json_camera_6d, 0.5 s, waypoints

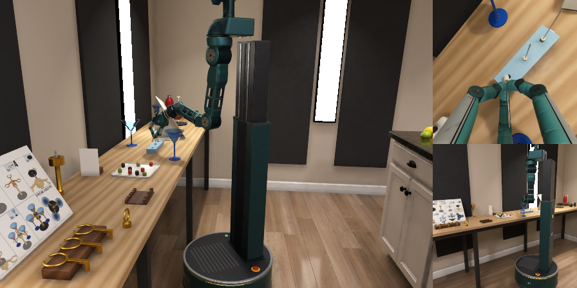R -376 -52 2076, -42 78 47, 91 34 24, 0, tips 0 -5 151, 11 6 151, -4 3 152. Base. Camera 593, 1 -97 -25
{"arm": {"position": [-0.376, -0.052, 2.076], "rotation": [-0.031, -0.527, 0.849, 0.908, 0.341, 0.244], "gripper": 0.000, "thumb": [0.000, -0.005, 0.151], "index": [0.011, 0.006, 0.151], "middle": [-0.004, 0.003, 0.152]}, "base": [0.000, 0.000, 0.000]}

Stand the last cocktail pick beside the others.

{"arm": {"position": [-0.377, -0.030, 2.083], "rotation": [-0.027, -0.533, 0.846, 0.908, 0.341, 0.244], "gripper": 0.000, "thumb": [0.000, -0.004, 0.150], "index": [0.009, 0.003, 0.150], "middle": [-0.004, 0.001, 0.151]}, "base": [0.000, 0.000, 0.000]}
